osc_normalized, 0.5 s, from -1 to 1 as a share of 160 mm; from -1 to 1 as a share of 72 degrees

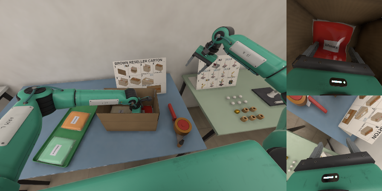R 621 -438 314, 18 25 -95, 69 66 30, 80. L 511 -81 67, 2 -27 -96, -97 21 -8, 104. Base. Head -11 49. Camera 132 -18 698, 64 -13 -75, -20 -98 0

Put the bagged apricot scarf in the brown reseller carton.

[0.000, 0.000, 0.000, 0.000, 0.000, 0.000, -0.45, 0.007, 0.033, 0.495, 0.000, 0.000, 0.000, -0.89, 0.000, 0.000, 0.000, 0.000, 0.000]
